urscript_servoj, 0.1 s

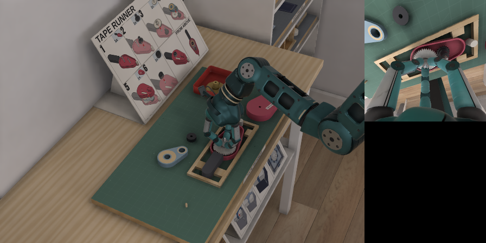R joints 3 13 88 32 -78 124, 497 33 60, 0 -1 -100, -61 -79 1, 10, tips 0 -13 152, 12 7 152, -11 7 152. Torso joints 766. Camera -172 821 1098, 53 -50 -68, -71 -70 -3
servoj([0.0526, 0.2250, 1.5395, 0.5576, -1.3566, 2.1676])
rq_move(237)
set_thumb([0.000, -0.013, 0.152])
set_index([0.012, 0.007, 0.152])
set_middle([-0.011, 0.007, 0.152])
set_torso([0.766])

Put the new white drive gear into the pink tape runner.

servoj([0.0528, 0.2221, 1.5167, 0.5617, -1.3324, 2.1514])
rq_move(255)
set_thumb([0.000, -0.005, 0.149])
set_index([0.000, 0.001, 0.145])
set_middle([-0.001, 0.001, 0.146])
